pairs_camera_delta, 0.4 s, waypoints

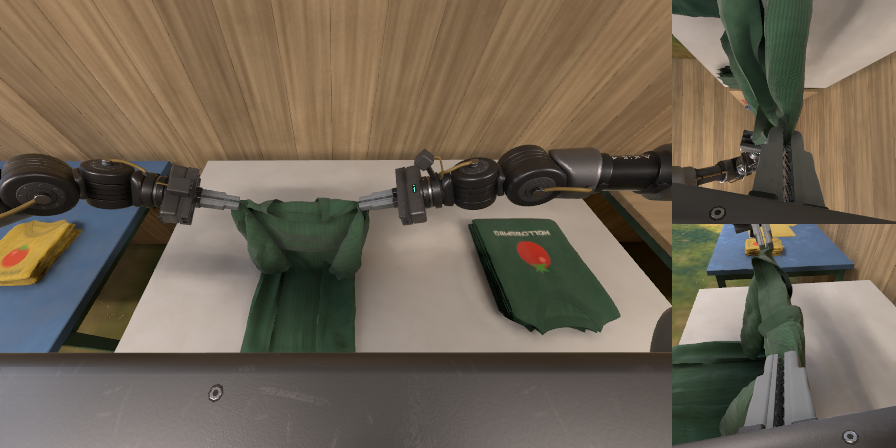R 65 -46 496, -90 13 41, 3 -93 38, 4. L -228 -47 499, 90 13 41, -4 -93 37, 4. Base. Head 0 55. Camera 661, 0 -57 -82

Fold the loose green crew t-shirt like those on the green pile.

R: position x=+2 y=-61 z=+46 rotation rx=-10.5 ry=+2.2 rz=+7.0 grip=+2 | L: position x=+3 y=-61 z=+47 rotation rx=-10.0 ry=-2.6 rz=-6.8 grip=-4 | base forward=+0 left=+0 turn_left=+0.0
